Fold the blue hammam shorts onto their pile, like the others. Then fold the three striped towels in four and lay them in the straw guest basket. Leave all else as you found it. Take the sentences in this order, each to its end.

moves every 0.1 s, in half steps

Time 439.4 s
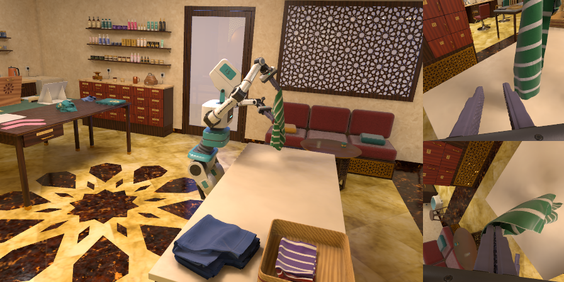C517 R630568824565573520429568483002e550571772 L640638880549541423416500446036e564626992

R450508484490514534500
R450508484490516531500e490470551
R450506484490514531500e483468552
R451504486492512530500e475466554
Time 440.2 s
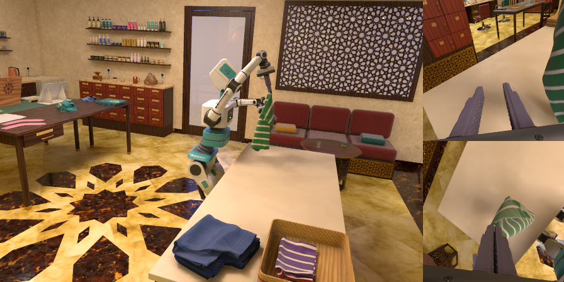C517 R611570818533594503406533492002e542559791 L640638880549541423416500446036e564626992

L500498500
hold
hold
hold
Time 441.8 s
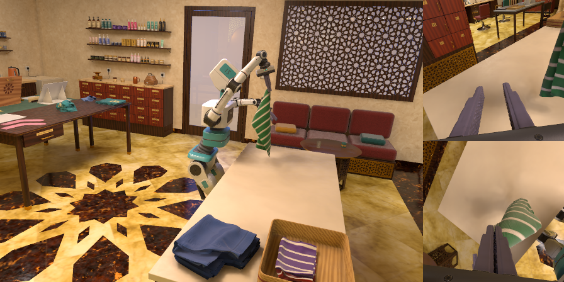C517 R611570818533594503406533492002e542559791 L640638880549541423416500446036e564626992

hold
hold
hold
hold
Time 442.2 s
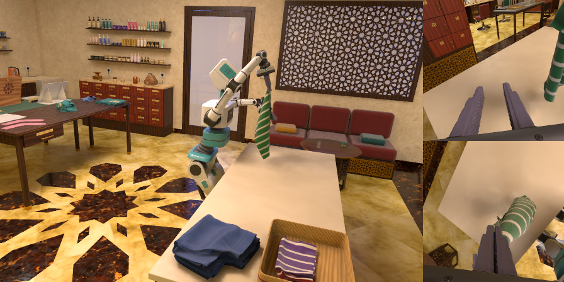C517 R611570818533594503406533492002e542559791 L640638880549541423416500446036e564626992

hold
hold
hold
hold
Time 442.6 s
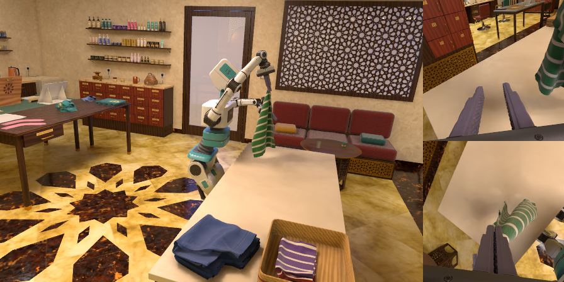C517 R611570818533594503406533492002e542559791 L640638880549541423416500446036e564626992

hold
hold
hold
hold
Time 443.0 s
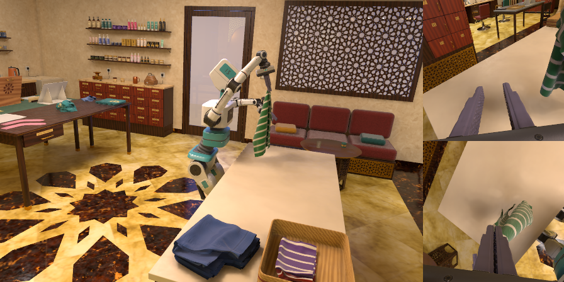C517 R611570818533594503406533492002e542559791 L640638880549541423416500446036e564626992

hold
hold
hold
hold
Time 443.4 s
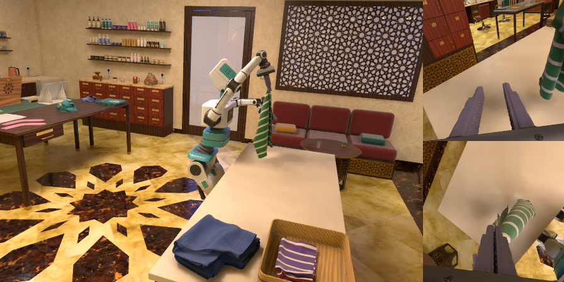C517 R611570818533594503406533492002e542559791 L640638880549541423416500446036e564626992

hold
hold
hold
hold
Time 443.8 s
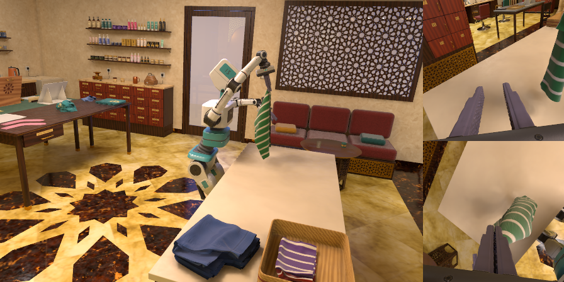C517 R611570818533594503406533492002e542559791 L640638880549541423416500446036e564626992

hold
hold
hold
hold
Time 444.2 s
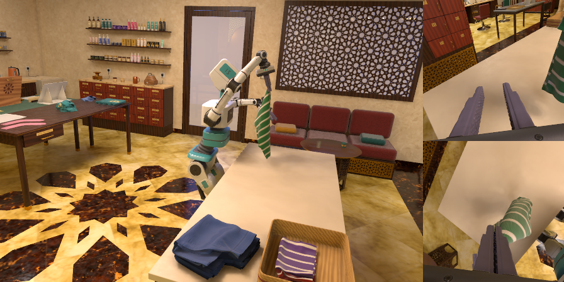C517 R611570818533594503406533492002e542559791 L640638880549541423416500446036e564626992

hold
hold
hold
hold
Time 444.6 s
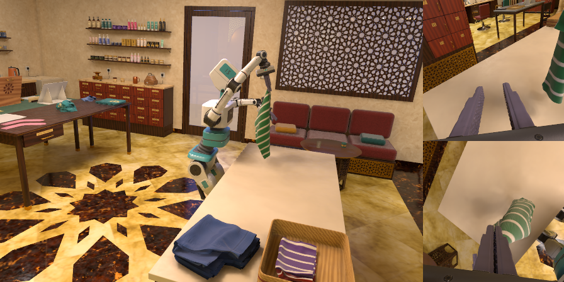C517 R611570818533594503406533492002e542559791 L640638880549541423416500446036e564626992

hold
hold
hold
hold
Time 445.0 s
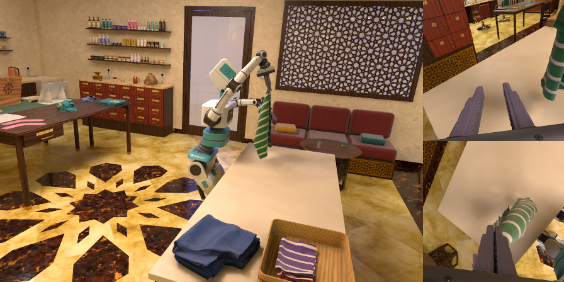C517 R611570818533594503406533492002e542559791 L640638880549541423416500446036e564626992

hold
hold
hold
hold
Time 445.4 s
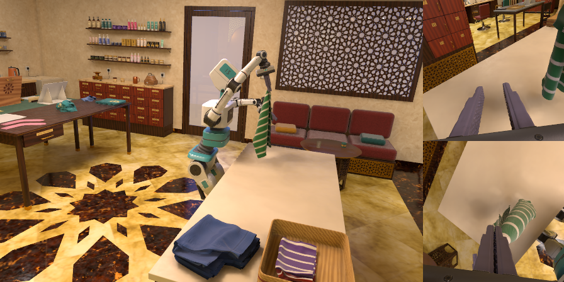C517 R611570818533594503406533492002e542559791 L640638880549541423416500446036e564626992

hold
hold
hold
hold
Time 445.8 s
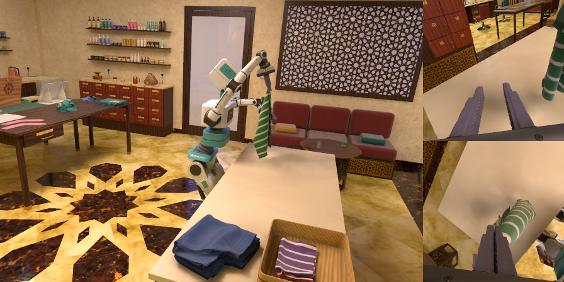C517 R611570818533594503406533492002e542559791 L640638880549541423416500446036e564626992

hold
hold
hold
hold
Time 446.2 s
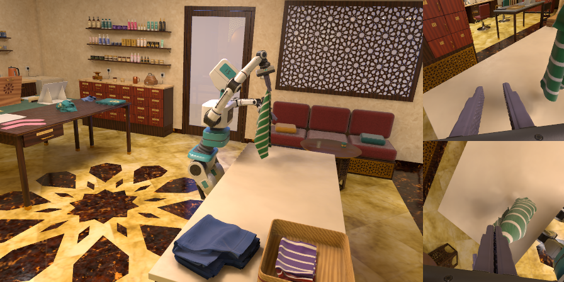C517 R611570818533594503406533492002e542559791 L640638880549541423416500446036e564626992

hold
hold
hold
hold
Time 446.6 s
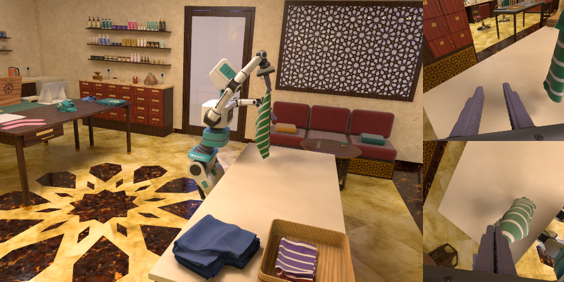C517 R611570818533594503406533492002e542559791 L640638880549541423416500446036e564626992

hold
hold
hold
hold
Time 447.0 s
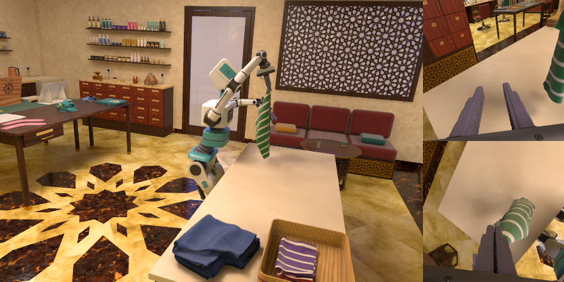C517 R611570818533594503406533492002e542559791 L640638880549541423416500446036e564626992

hold
hold
hold
hold
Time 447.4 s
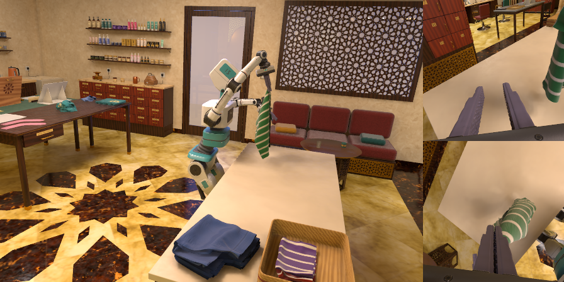C517 R611570818533594503406533492002e542559791 L640638880549541423416500446036e564626992

hold
hold
hold
hold
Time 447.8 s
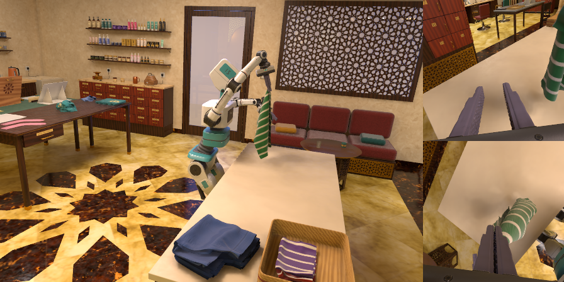C517 R611570818533594503406533492002e542559791 L640638880549541423416500446036e564626992

hold
hold
hold
hold
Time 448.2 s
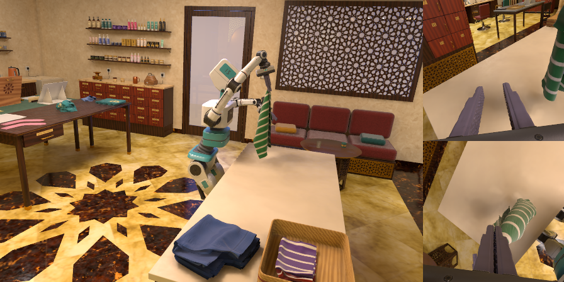C517 R611570818533594503406533492002e542559791 L640638880549541423416500446036e564626992

hold
hold
hold
L500500500500500500510
hold
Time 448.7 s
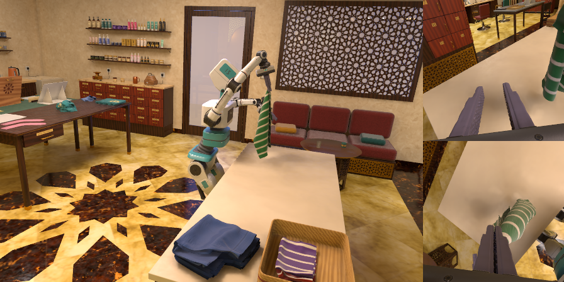C517 R611570818533594503406533492002e542559791 L640638880549541423416500446036e564626992

R500500500500498500500 L499500498
R501500502498496501500 L498498497
R503500500497494500500 L496498498498502501500
R503502500497492500500 L496496498
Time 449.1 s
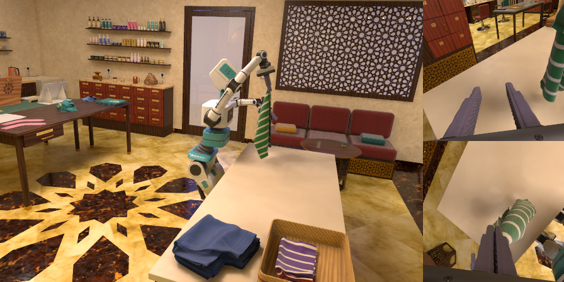C517 R611570818533594502406533489002e543559792 L639638880548540422415500447046e564626992

R502500499499490498500 L495496496500504500500
R502500499496486498500 L493494493
R503500500496484498500 L494494495499504498500
R504500502496484498500 L491494494497506500500
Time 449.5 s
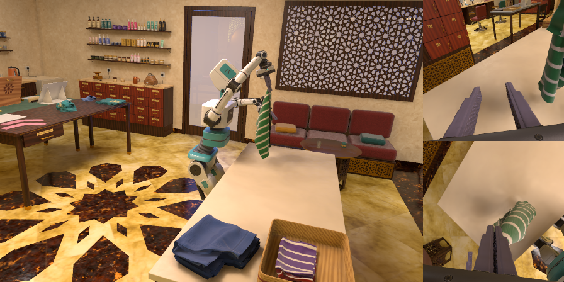C517 R612570818534594503408534481002e543560790 L638637879547540421414500449046e564626992

R506500501495482496500 L490494493497506500500
R506502501492478496500 L489492491499506498500
R504502502492476496500 L489490491499508498500
R506500501492474496500 L488490489497510500500
